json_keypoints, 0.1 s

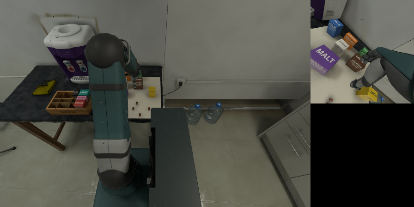R 73 -582 901, 0 0 -100, 0 -100 0, 71, tips 15 4 125, 24 90 125, 7 90 125. Base. Head -90 52. Camera -62 98 1533, 0 -61 -79, -100 0 0
{"arm": {"points": [73.3, -582.3, 1021.4, 73.1, -536.5, 901.6, 73.3, -627.2, 901.2], "thumb": [15.2, 3.8, 124.5], "index": [24.3, 89.5, 125.5], "middle": [6.6, 89.5, 125.1]}, "base": [0.0, 0.0, 0.000], "head": [-1.570, 0.909]}

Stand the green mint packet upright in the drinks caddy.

{"arm": {"points": [74.8, -584.4, 1021.3, 74.1, -538.6, 901.5, 74.1, -629.1, 901.1], "thumb": [15.2, 3.7, 124.6], "index": [24.3, 89.4, 125.5], "middle": [6.6, 90.3, 125.1]}, "base": [0.5, 0.0, 0.000], "head": [-1.567, 0.909]}
